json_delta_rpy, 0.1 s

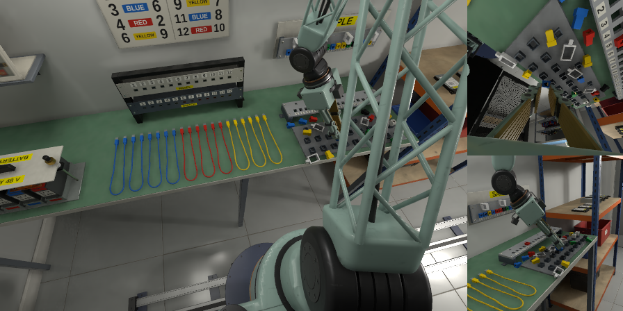R 473 -314 947, -34 -47 -81, 69 -71 13, 21. Base. Camera 49 195 1579, 53 -12 -84, -22 -98 0

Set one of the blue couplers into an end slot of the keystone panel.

{"arm": {"position": {"x": 10.2, "y": 3.1, "z": 1.2}, "rotation": {"roll": 3.0, "pitch": -1.2, "yaw": 2.9}, "grip": 0.07}}
